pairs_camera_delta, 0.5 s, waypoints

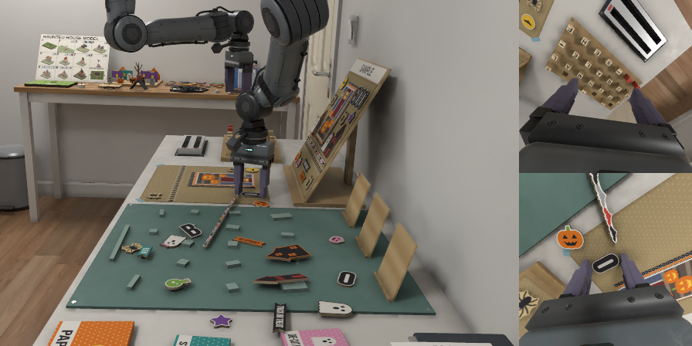R -20 42 1252, -4 96 29, -95 -13 30, 53. L -69 -262 1641, -4 96 29, -53 -27 81, 94. Base. Camera 1214, 4 -96 -29

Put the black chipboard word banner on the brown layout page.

R: position x=+5 y=-16 z=-54 rotation rx=+0.1 ry=-1.3 rz=-0.5 grip=-24 | L: position x=+0 y=+0 z=+0 | base forward=+0 left=+0 turn_left=+0.0
